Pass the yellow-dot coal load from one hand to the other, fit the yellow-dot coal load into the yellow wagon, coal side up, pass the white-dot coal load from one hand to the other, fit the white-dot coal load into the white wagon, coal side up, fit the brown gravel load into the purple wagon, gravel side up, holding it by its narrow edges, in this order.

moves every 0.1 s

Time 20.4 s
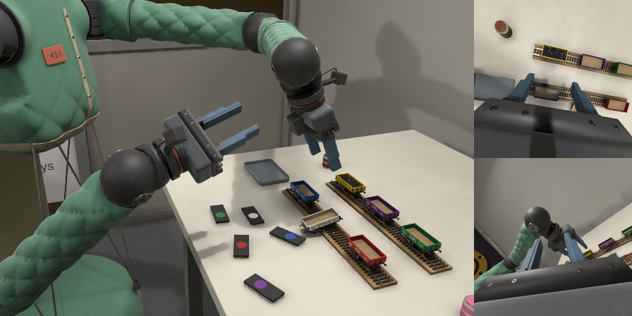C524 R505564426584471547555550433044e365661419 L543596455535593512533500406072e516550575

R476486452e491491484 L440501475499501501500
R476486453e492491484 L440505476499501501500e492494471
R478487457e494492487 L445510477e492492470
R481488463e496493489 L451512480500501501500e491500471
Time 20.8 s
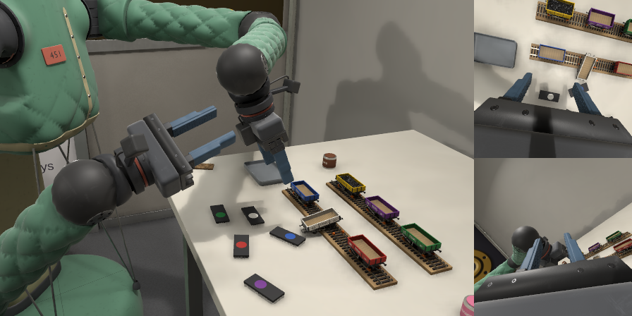C524 R496559406584471547555550433044e361657413 L520598445534593511532500405080e514548564

R485491470e498494491 L461519485e491514476
R488492476e499495492 L473520489e493516482
R491493484e500497495 L486518495
R494495490e501498497 L495513499
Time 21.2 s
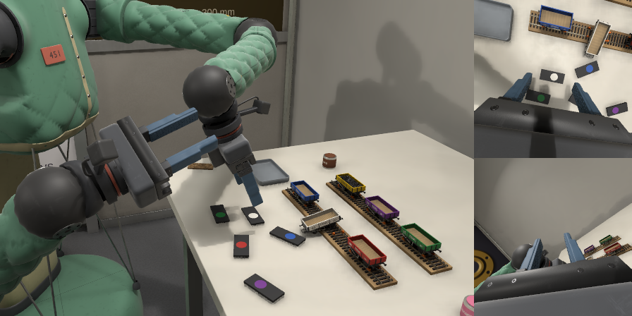C524 R491556395584471547555550433044e359655409 L508606439533594511531500405080e511553558

R496497495e502499499 L499507501
Re503500500
L499499501
hold
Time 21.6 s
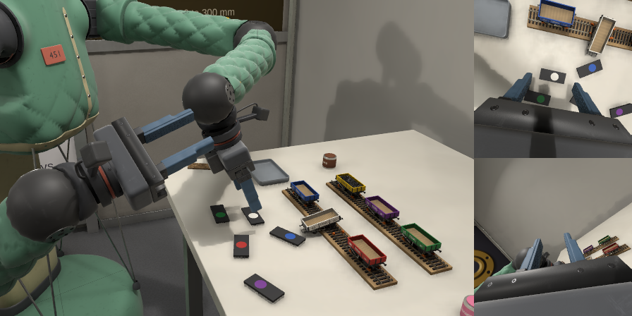C524 R490556393584471547555550433044e358654409 L507609439533594511531500405080e511554558

hold
hold
L499498501
R500497502
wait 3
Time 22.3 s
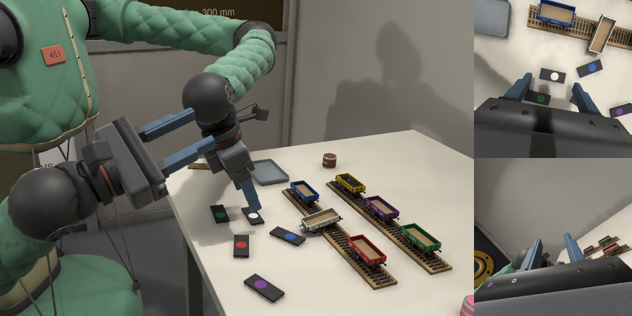C524 R490556394584471547555550433044e359654409 L507609439533594511531500405080e511554558

L502503502
L505507503
L506512503
L505515503
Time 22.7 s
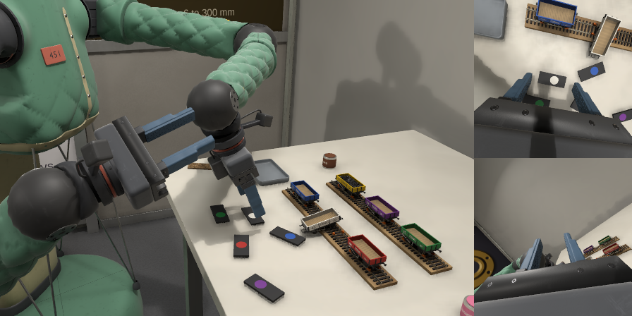C524 R490556394584471547555550433044e359654409 L509613440533594511531500405080e511556558

L504516503
L504512503
L503509502
L502506502
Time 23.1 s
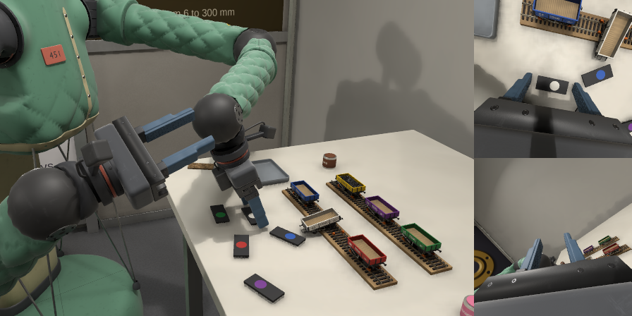C524 R490556394584471547555550433044e359654409 L511618440533594511531500405080e511559559

hold
hold
L499499501500500500478
hold
hold
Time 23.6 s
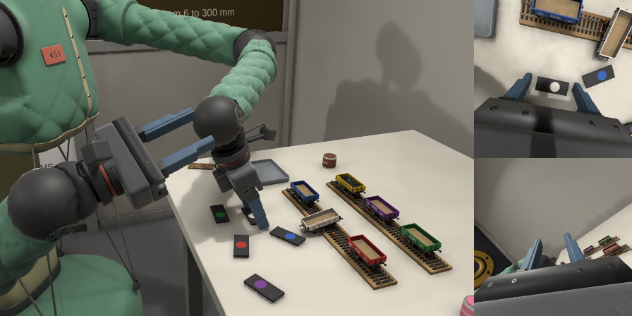C524 R490556394584471547555550433044e359654409 L511619440533594511531500405070e511560559

hold
hold
hold
L500499501500500500496
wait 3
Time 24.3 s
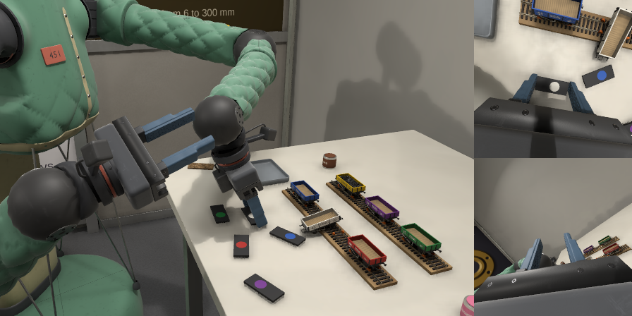C524 R490556394584471547555550433044e359654409 L511619440533594511531500405061e511560559

L500490502e500494498
R499498502 L501480503499500501500
R501499507 L505467506495502503500
R505500513 L509461511491504506500
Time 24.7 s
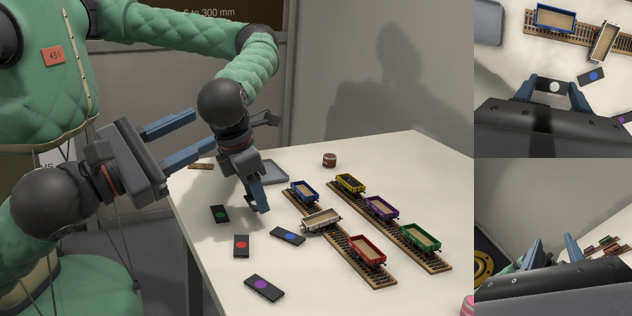C524 R491556395584471547555550433044e359655409 L513610442531595506529497404061e513556562

R509502521 L514460515485506511500
R513504527 L517463517481508515500e511511551
R517506533e511506513 L519468517478509516500
R520507538e513507515 L517472516477509516500
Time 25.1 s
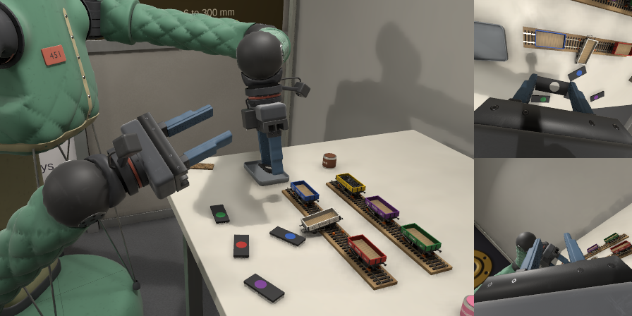C524 R497558407584471547555550433044e361656411 L520596448510597478521476405061e517559582

R522508543e515507515 L517476517476509516500
R523508544e516508514 L516479517477509515500
R525508547e519507515 L517479517476509515500
R525507546e520507516 L515480516476509515500
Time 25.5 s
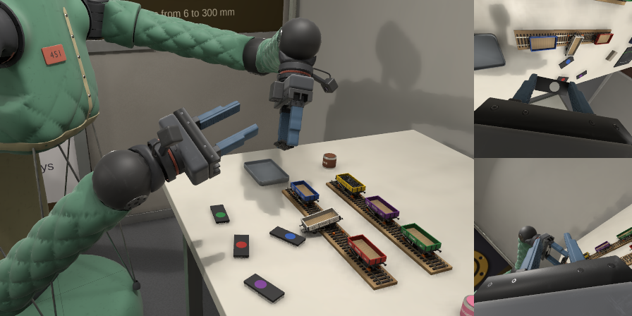C524 R507562425584471547555550433044e366659417 L527587455486584448517450415061e516572602

R525509546e521507518 L515481516475509515500
R525508546e522507519 L514481515475509514500
R524507544e523507519 L512482514475509514500
R523506541e524507520 L510483513476508514500
